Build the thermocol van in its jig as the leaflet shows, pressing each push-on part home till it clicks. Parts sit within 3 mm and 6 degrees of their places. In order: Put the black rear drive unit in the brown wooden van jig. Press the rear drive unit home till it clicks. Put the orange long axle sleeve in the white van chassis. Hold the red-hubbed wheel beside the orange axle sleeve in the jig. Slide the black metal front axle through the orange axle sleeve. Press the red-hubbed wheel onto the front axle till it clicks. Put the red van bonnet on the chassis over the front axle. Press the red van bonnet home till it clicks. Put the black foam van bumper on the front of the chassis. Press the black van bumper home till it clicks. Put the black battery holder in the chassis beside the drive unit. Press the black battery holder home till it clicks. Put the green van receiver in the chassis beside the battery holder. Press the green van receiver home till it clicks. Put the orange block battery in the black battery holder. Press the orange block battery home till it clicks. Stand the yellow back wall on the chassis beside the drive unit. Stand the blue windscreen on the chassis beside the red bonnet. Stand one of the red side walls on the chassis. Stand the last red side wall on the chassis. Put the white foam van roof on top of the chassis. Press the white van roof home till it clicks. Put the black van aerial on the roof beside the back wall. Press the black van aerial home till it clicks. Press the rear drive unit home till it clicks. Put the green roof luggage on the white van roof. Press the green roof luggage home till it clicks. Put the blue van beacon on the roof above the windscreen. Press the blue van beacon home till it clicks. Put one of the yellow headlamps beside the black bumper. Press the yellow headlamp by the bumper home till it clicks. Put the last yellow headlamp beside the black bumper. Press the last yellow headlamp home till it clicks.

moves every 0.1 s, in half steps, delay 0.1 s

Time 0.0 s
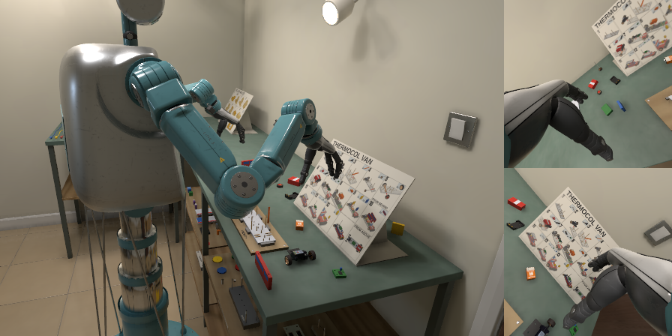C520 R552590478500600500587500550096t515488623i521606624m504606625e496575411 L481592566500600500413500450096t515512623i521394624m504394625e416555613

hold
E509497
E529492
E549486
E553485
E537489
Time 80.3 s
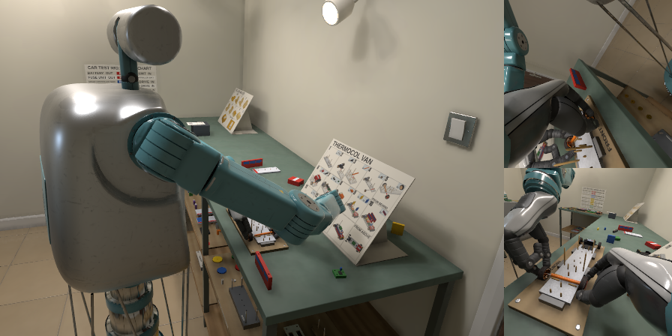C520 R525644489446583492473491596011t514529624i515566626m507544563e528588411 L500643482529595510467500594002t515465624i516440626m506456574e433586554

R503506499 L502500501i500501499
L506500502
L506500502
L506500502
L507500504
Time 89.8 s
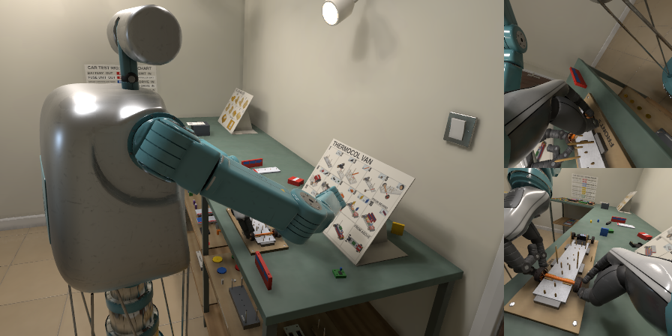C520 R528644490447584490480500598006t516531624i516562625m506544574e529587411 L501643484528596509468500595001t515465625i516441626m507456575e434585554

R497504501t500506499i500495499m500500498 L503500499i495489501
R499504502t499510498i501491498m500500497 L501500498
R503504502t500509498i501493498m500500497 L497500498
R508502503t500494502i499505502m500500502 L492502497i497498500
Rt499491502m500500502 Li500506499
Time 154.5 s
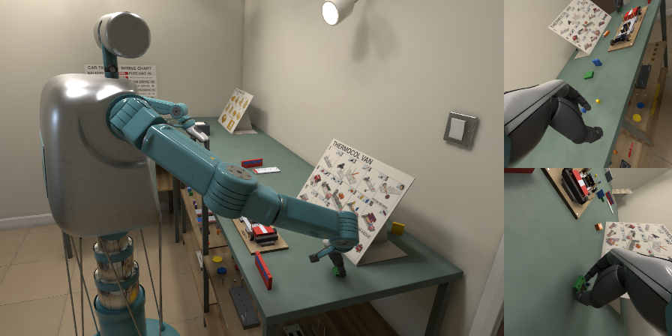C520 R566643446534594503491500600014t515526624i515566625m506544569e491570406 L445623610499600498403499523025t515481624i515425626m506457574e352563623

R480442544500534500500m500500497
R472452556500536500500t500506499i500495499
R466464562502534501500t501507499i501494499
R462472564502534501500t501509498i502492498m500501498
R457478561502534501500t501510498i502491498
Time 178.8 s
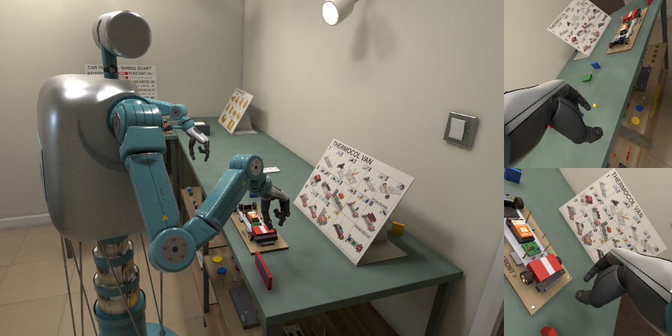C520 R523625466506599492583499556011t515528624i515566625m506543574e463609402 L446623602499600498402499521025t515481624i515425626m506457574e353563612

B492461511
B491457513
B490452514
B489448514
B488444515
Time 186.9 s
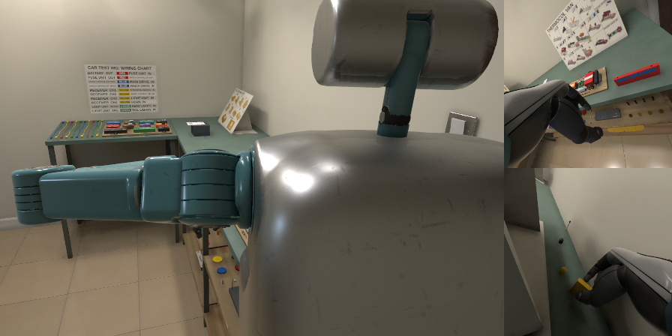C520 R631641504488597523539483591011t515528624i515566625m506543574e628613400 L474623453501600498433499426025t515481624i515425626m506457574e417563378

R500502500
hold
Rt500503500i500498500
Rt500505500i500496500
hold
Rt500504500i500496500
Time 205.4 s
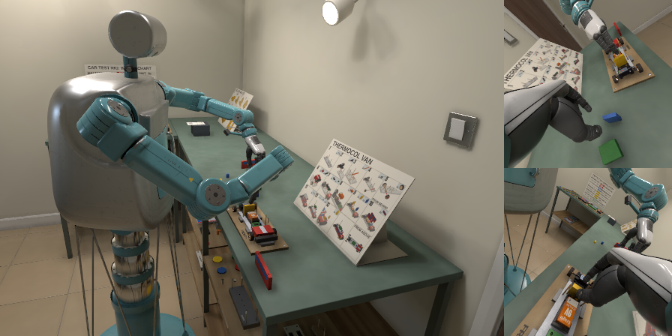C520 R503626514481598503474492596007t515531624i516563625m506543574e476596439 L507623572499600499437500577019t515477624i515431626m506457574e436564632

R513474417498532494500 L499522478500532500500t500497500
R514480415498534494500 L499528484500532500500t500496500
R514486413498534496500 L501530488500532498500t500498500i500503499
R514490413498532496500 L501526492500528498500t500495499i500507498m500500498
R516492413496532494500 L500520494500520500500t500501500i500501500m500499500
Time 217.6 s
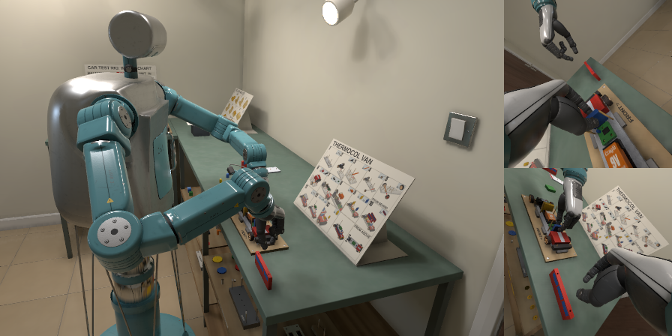C520 R516623440500600500565500576007t515531624i516563625m506543574e442590385 L512636492504600498467503594000t516464624i516445625m507455563e474583582

hold
hold
Lt501495499i501504499
Lt500499500i500501500
Lt500501500i500499500
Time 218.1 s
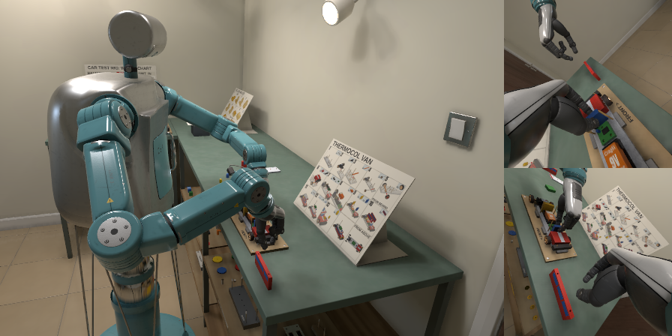C520 R516623440500600500565500576007t515531624i516563625m506543574e442590385 L512636492504600498467503594001t516466625i516445625m507455563e474583582

Lt500501500i500498500
Lt500501500i499497500
Lt500502499i499496500
Lt500504499i499492500m500501504
Li499491500
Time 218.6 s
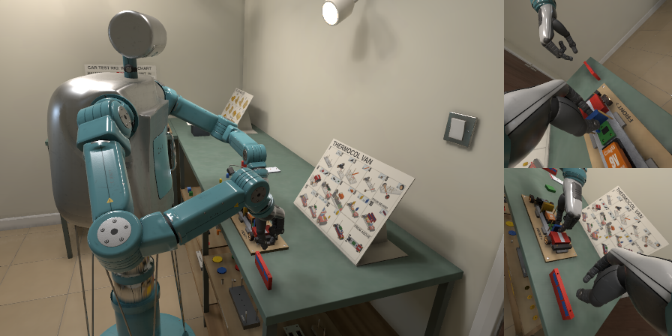C520 R516623440500600500565500576007t515531624i516563625m506543574e442590385 L512637493504600498467503594006t516469624i516441625m507455564e474584582

Lt500502500i499491501m500501508
Li499493501m500500505
L500498500t499499500i499494501m500500504
L500492500m500500502
L500486500i499498500m499500502
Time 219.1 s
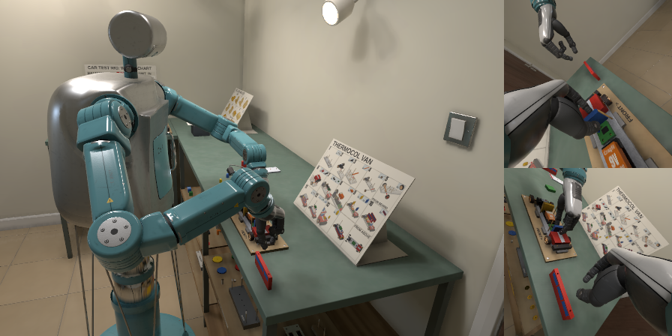C520 R516623440500600500565500576007t515531624i516563625m506543574e442590385 L512636493504600498467503594011t515470624i515432626m507456571e474583582

L500480500i500503500m499500502
L500482500i500504500m500500502
Li500504500m500500502
Li500503500
hold
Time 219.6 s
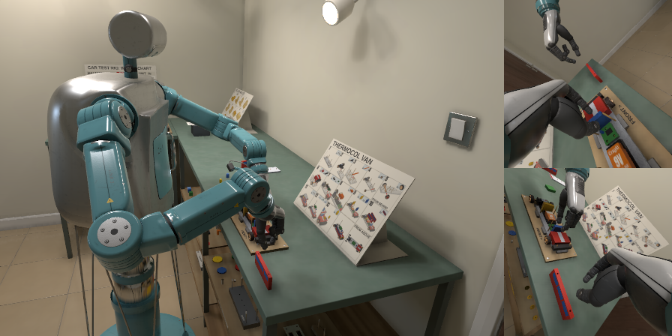C520 R516623440500600500565500576007t515531624i516563625m506543574e442590385 L512633493504600498467503594009t515470624i515436626m506456574e475582582

Li500501500
R498500502500506500500t500497500i499503500 L500490500
R494500504500514500500 L500472504500498500500
R492504505500524500500 L500458526500494500500
R492514505500532500500 L498456560500488500500
R494520506500536500500 L494464588502484502500
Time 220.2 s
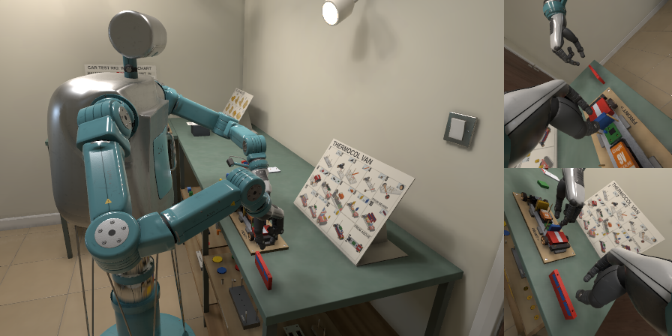C520 R515624441500600500575500567011t515528624i515565625m506543574e440591384 L512626496504600498464503593009t515470624i515436626m506456574e474579589

R494522506500538500500 L493472600502482502500e468476584
R496524502500538500500 L495480602500482502500e460476584
R498524502500538500500t500499501 L495486602500484502500
R500520502500532500500 L495490604502484502500
R500516502500524500500 L493494604502484502500
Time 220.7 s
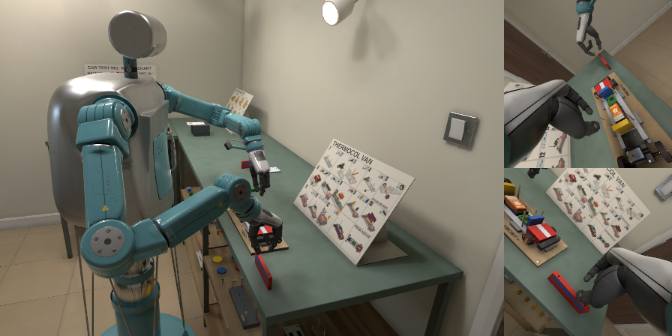C520 R514630442500600501593500537012t515528624i515566625m506543574e436598388 L511620523503600499450503586009t515470624i515437626m506456574e462573611

R498510500500516500500 L493496604500482504500
L495498604500482504500
L495500604502484502500
L493502602502484502500
L495506602500482502500
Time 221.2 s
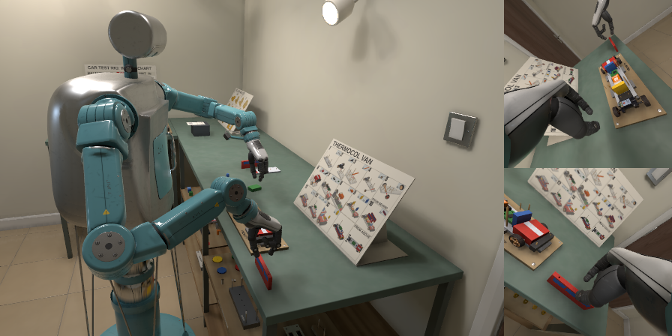C520 R513632442500600501596500528012t515527625i515566625m506543574e435599390 L509620554501600500435501576009t515470624i515437626m506456574e445568627

L495510604500482502500
L494514590502486502500
L496514566502490500500e467482516
L499512540500492500500e481486509
L501506516500496500500
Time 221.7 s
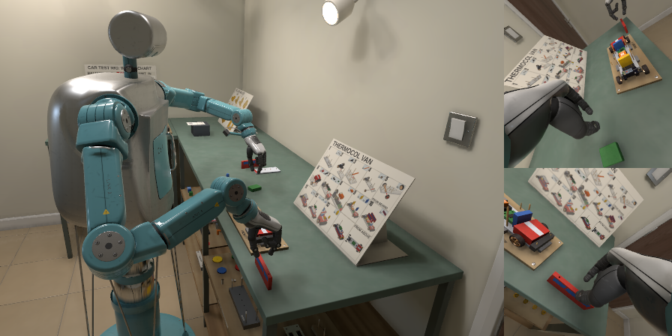C520 R513632442500600501596500528012t515527625i515566625m506543574e435599390 L508622574500600500427500568009t515470624i515437626m506456574e433563633

hold
hold
hold
hold
R500516500498500500500
R500532500
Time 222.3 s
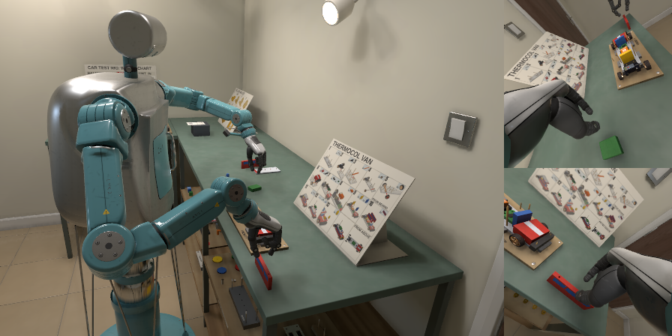C520 R513633442500600500596500528012t515527625i515566625m506543574e435600390 L508623575500600500426500568009t515470624i515437626m506456574e433563633

R500538500
R500536500
R500530500500500498500
R500522500
R500512500
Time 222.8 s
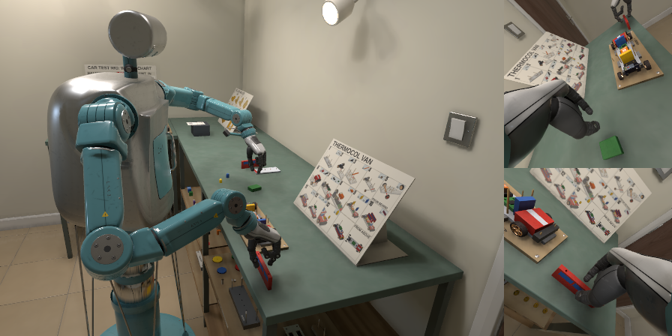C520 R513641442500600500596500528012t515527625i515566625m506543574e432602391 L508623575500600500426500568009t515470624i515437626m506456574e433563633

hold
hold
hold
Rt500506500i500496501
hold
Rt500506500i500495500
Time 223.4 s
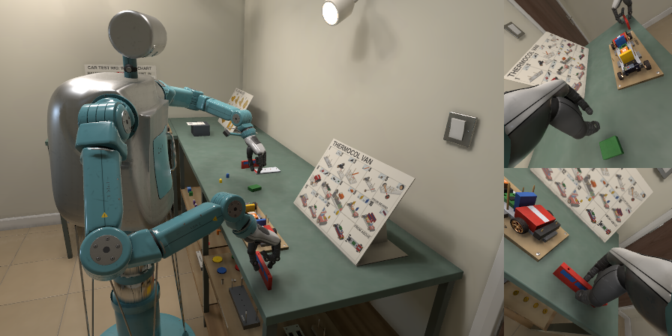C520 R513642442500600500596500528007t515531625i515563626m506543574e432602391 L508623575500600500426500568009t515470624i515437626m506456574e433563633

Rt500506500i501493500
Rt500505500i501493500
Rt500506500i501494500
Rt500502499
Rt501506498i501494498m500500499
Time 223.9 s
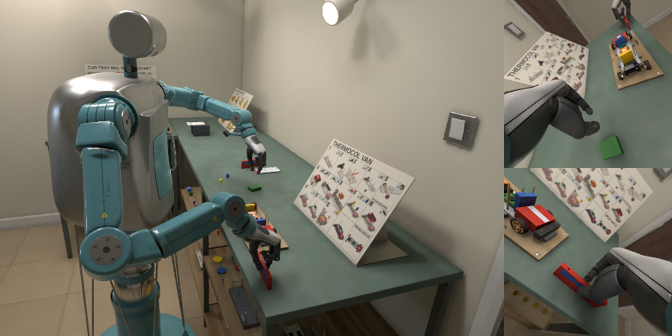C520 R513642442500600500596500528000t515536625i516558627m506543574e432602391 L508623575500600500426500568009t515470624i515437626m506456574e433563633

Rt501509496i502490496m500500497
Rt501512496i502488495
R500490500m500500497
R500474500m500500497
R501454514i501490497m500500497
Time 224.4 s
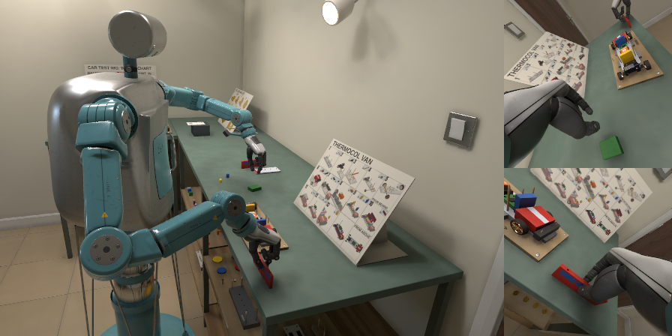C520 R513640442500600500596500528000t515537624i516555625m506543570e433601391 L508623575500600500426500568009t515470624i515437626m506456574e433563633

R502434536500498500500m500500497
R500432564
R499444584m500500497
R500458594500498500500
R500468598
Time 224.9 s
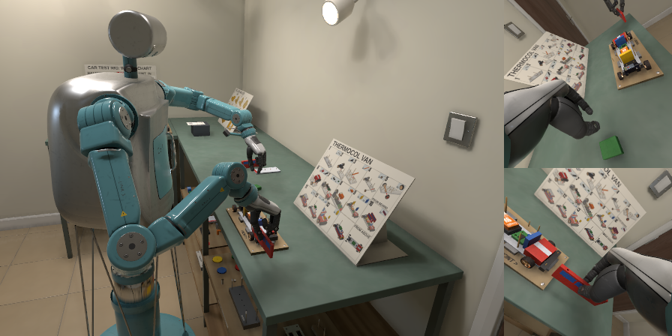C520 R514625459501600500596499530000t515538624i516555626m506544566e446605401 L508623575500600500426500568009t515470624i515437626m506456574e433563633

R499476602500498502500m500500497
R499482602
R499486604500498500500
R497490604t502511496m500501499
R497496604500498498500
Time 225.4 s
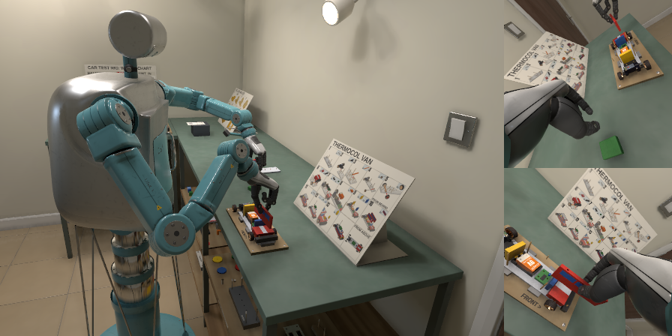C520 R513620487500600499595500531000t515538624i516555626m506544563e460608424 L508623575500600500426500568009t515470624i515437626m506456574e433563633

R499502604e533492572
R500508590502498500500e537480549
R500514564502498500500e530478526
R500512536e517484511 L500500500
R499506514
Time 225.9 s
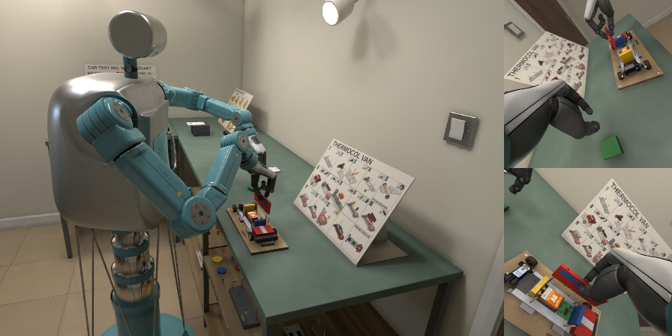C520 R514622507500600500595500532000t515538624i516555626m506545563e468604437 L508623575500600500426500568009t515470624i515437626m506456574e433563633

hold
hold
R500500500
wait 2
R498504498503506490500
R496508498505512482500
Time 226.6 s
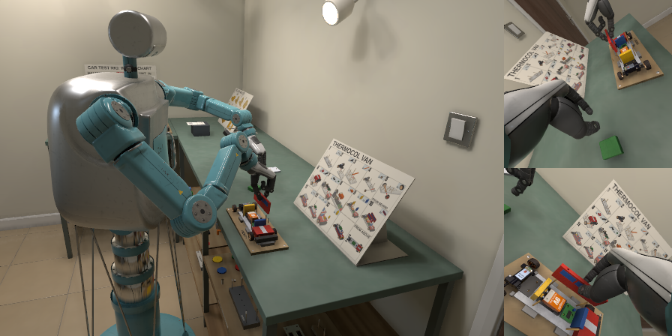C520 R513622508501600500595499532000t515538624i516555626m506545563e467604436 L508623575500600500426500568009t515470624i515437626m506456574e433563633

hold
R498502500500502496500
R500500500t502510497
hold
hold
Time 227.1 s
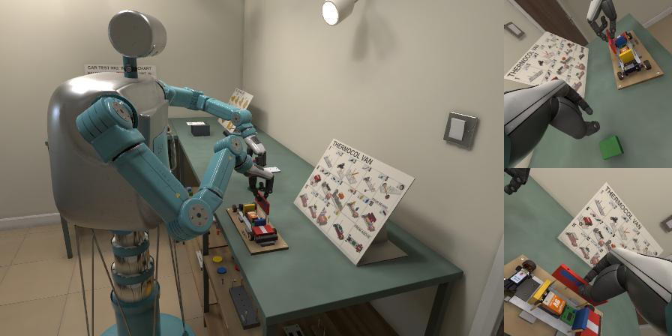C520 R513623508509600502596491527000t515538624i516555626m506545563e465606435 L508623575500600500426500568009t515470624i515437626m506456574e433563633

R500500500500502498500
R500500500502502494500
R498502500
R498504498
R500506498
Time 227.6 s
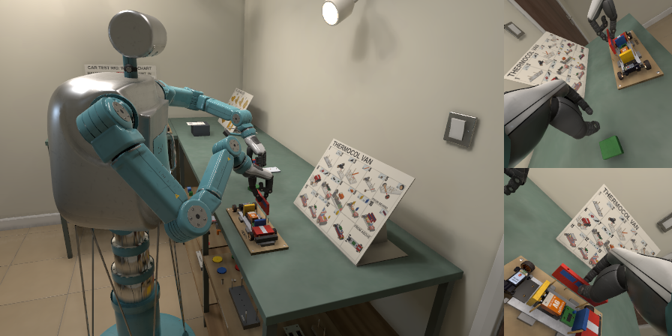C520 R513623507511599503596488526000t515538624i516555626m506545563e464607435 L508623575500600500426500568009t515470624i515437626m506456574e433563633

R500506500
R500506500
R500506500
R500508500
R500508500500500498500
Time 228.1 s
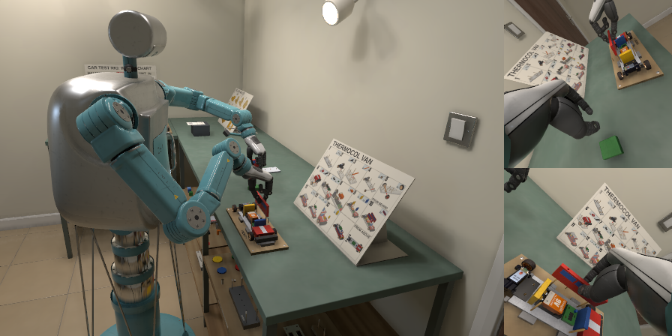C520 R513625507511599503596488526000t515538624i516555626m506545563e463607434 L508623575500600500426500568009t515470624i515437626m506456574e433563633

R500508500
hold
hold
hold
hold
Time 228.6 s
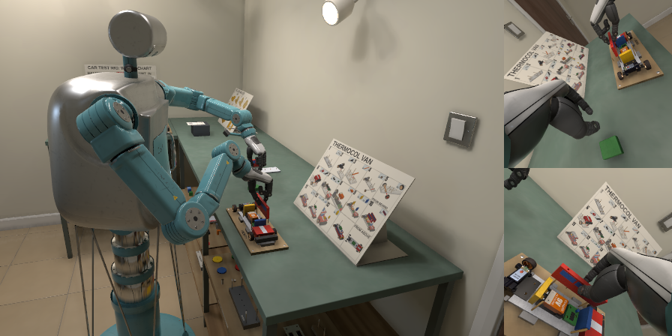C520 R513626507512599503596488526000t515537624i516556626m506545563e463608434 L508623575500600500426500568009t515470624i515437626m506456574e433563633

R500504500
R502508500500500502500
R502512500
R500512500
R500512500
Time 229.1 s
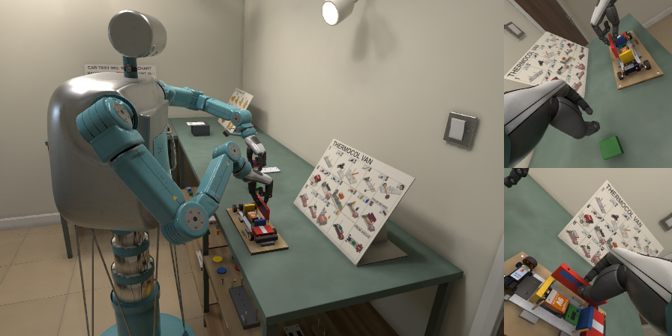C520 R513628507511599503596489526000t515537624i516556626m506545563e462608434 L508623575500600500426500568009t515470624i515437626m506456574e433563633

R500512500
R500512500
R500512500
R500512500
R500512500
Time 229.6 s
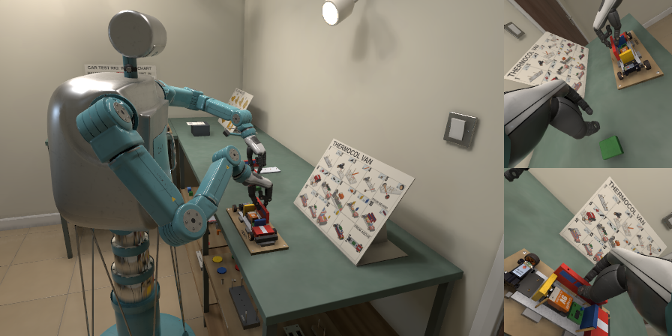C520 R513631507511599503596488526000t515537624i516556626m506545563e461609433 L508623575500600500426500568009t515470624i515437626m506456574e433563633

R500512500
R500512500
R500512500
R500512500
R500512500
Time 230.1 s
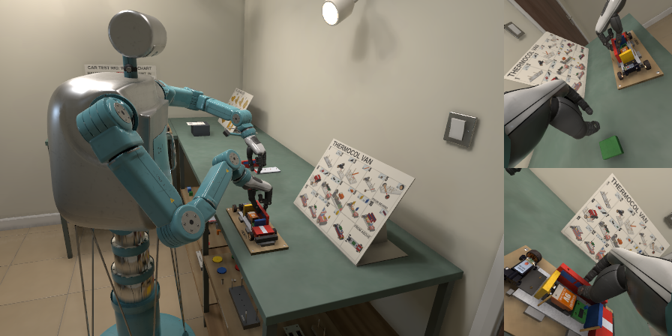C520 R513634508511599503596489526000t515537624i516556626m506545563e460610433 L508623575500600500426500568009t515470624i515437626m506456574e433563633

R500510500
R500510500
R500510500
R500508500
hold
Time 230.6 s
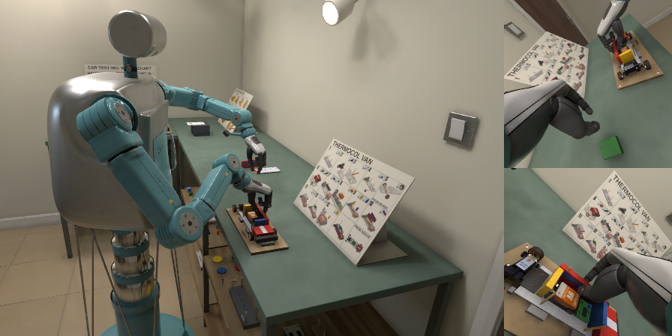C520 R513637508511599503596488526000t515537624i516556626m506545563e459610433 L508623575500600500426500568009t515470624i515437626m506456574e433563633

hold
R500500500500500500500
hold
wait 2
Rt502506498i501493497
Rt500501500i500499500
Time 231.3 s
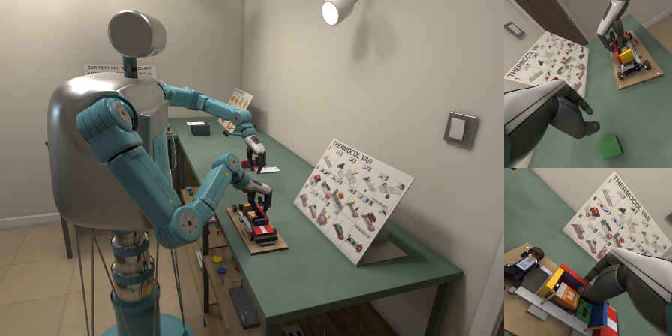C520 R513636508511599503596488526000t515537624i516557626m506545563e459610433 L508623575500600500426500568009t515470624i515437626m506456574e433563633

Rt500499500i500501500
Rt500498500i500501500
Rt500497500i500501500
Rt500497500i500502500
Rt500493500i499507499m500500502
Rt500492500i499506499m500497504
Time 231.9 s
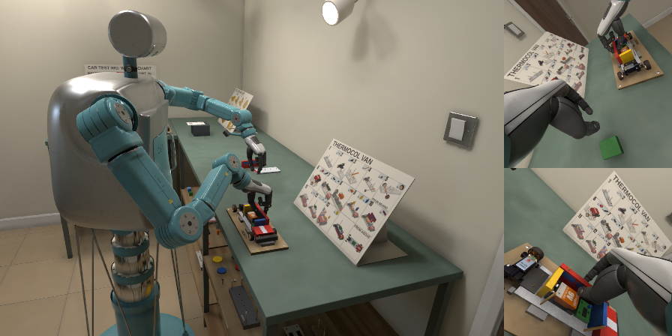C520 R513636508511599503596488526003t515534624i516560626m506545563e459610433 L508623575500600500426500568009t515470624i515437626m506456574e433563633

Rt501492500i500504499m500499507
Rt501494500m500500504
R500500500t501495500i500499500m500500503
R500496500m500500502
R500490500t500497501m500500502
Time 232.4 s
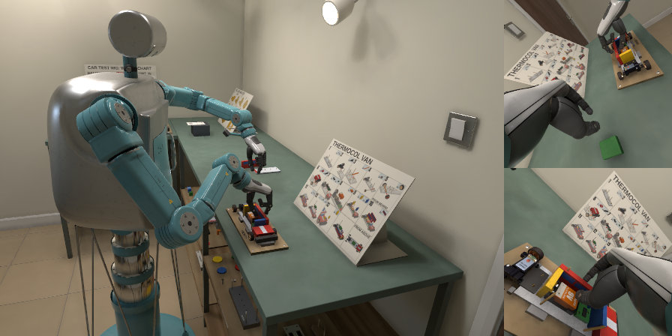C520 R513636508511599503596488526012t516526624i515564625m506543570e459610433 L508623575500600500426500568009t515470624i515437626m506456574e433563633

R502482500t500502501m500500502
R500480500t500505501m500500502
R500488500t500505500m500500502
Rm500500502
Rm500500502
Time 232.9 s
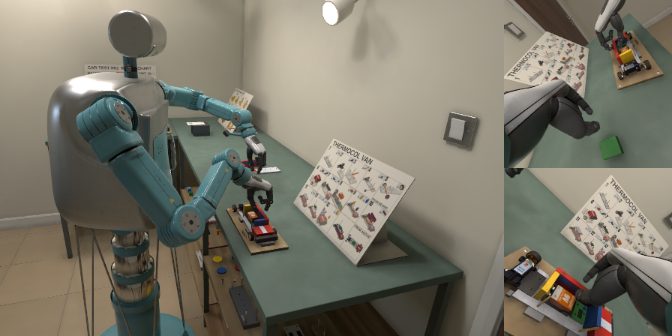C520 R513633508511599503596488526008t516530625i515564625m507543573e460610433 L508623575500600500426500568009t515470624i515437626m506456574e433563633

Rm500501502
R500494498 L500500504500496500500t500502501i500498500
R500476496500498500500 L499498512498488502500
R501462484500494502500 L500496524498480502500t500502500
R503456452498486504500 L502496532498470502500
R505458422498478504500 L502496536496464502500
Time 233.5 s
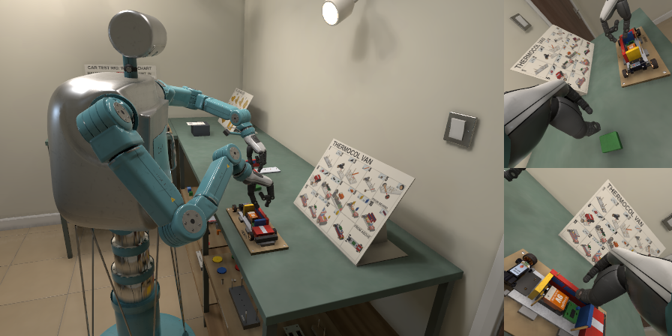C520 R513626503510599503594489531008t516530624i515563625m507544575e462607429 L508622580499600498417500556011t515472624i515435626m506456574e430561634

R506466406498476504500 L504496538496462502500
R504478404498476506500e491462397 L505496540496462502500
R504486404498476506500 L505498542496464502500
R506490402498476506500 L503498540496464502500
R507494400498476506500 L503498540496462502500
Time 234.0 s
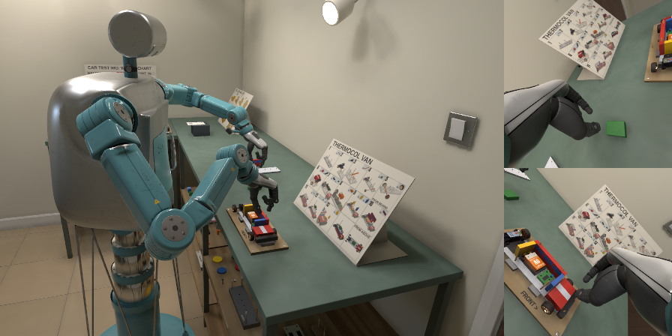C520 R514620477505600503585494552008t516530624i515563625m507544575e458597402 L509621590499600493403500525012t515472624i515435626m506456574e425559636

R507496400498476504500 L505498540496462500500
R507500400498478504500 L505500540496464500500
R505504400498478506500 L503500540496464500500
R504508402498476504500 L505500540496462500500
R506512410498478504500 L505500540496462500500
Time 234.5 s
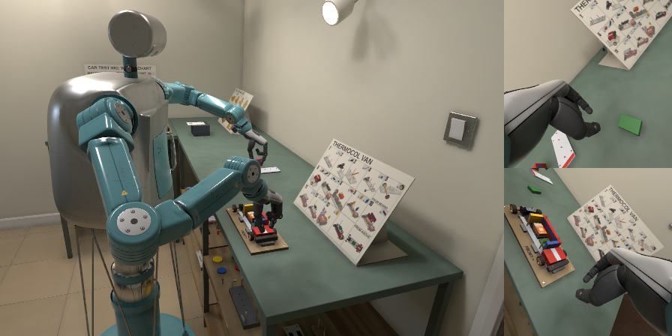C520 R515620450501600501572498570008t516530624i515563625m507544575e447583383 L511621601501599489401500490012t515472624i515435626m506456574e422558637

R504514432498484504500 L503500540496462500500
R503514458498490502500 L503500540496464500500
L503500540496464498500
R500502496 L503500540496462498500
L504500538496462498500
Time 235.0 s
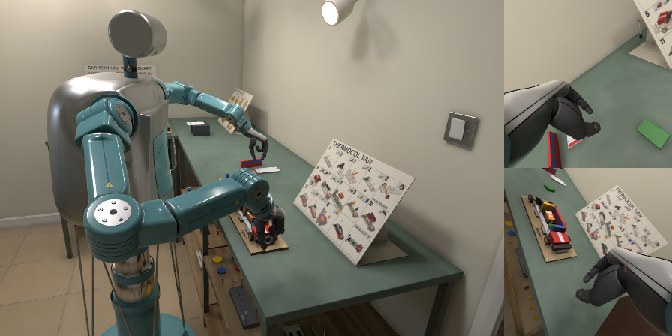C520 R516623440500600500566500575008t516530624i515563625m507544575e444579379 L512621612507599486410500456012t515472624i515435626m506456574e421557637

L504500538498464498500
L501502540498464498500
L499502540496462498500
R500500500500498500500 L500502538496462496500
L498502538498464496500
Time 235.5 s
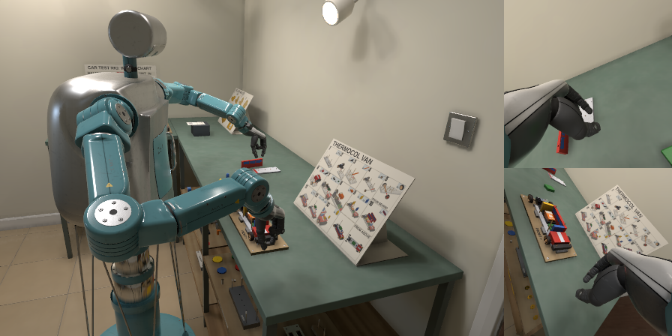C520 R516623440500600500565500576008t516530624i515563625m507544575e444579379 L513621622514598486431500428012t515472624i515435626m506456574e421558637

L498502538498464498500
L495502540498462496500
L493504540498462496500
L492504538498464496500
L492504538498464496500
